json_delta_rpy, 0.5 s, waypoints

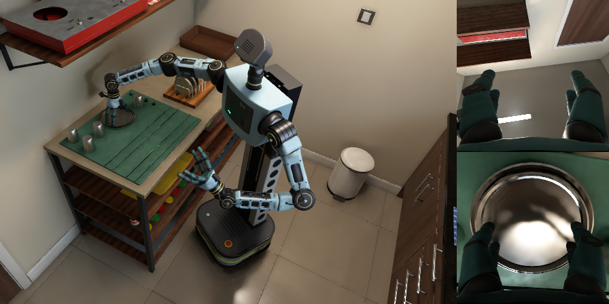R 480 -580 870, 0 -1 -100, -81 -58 0, 112, tips 19 -66 131, 19 66 131, -19 66 131, -19 -66 131. L 421 128 1147, 46 -60 66, 78 62 2, 112, tips 19 66 131, 19 -66 131, -19 -66 131, -19 66 131. Base. Camera 861 893 2128, -44 -54 -72, -83 55 10

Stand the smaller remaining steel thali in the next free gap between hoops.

{"right": {"position": {"x": 0.1, "y": 0.5, "z": -4.6}, "index": {"index_x": 0.0, "index_y": -0.7, "index_z": -0.3}, "middle": {"middle_x": 0.0, "middle_y": -0.1, "middle_z": -0.2}, "ring": {"ring_x": 0.0, "ring_y": 0.1, "ring_z": -0.2}}, "left": {"position": {"x": 0.0, "y": 0.4, "z": 0.0}, "thumb": {"thumb_x": 0.0, "thumb_y": 0.1, "thumb_z": 0.0}, "index": {"index_x": 0.0, "index_y": -0.1, "index_z": 0.0}, "middle": {"middle_x": 0.0, "middle_y": -0.1, "middle_z": 0.0}, "ring": {"ring_x": 0.0, "ring_y": 0.1, "ring_z": 0.0}}, "base": {"forward": -0.1, "left": 0.0, "turn_left": 0.0}}
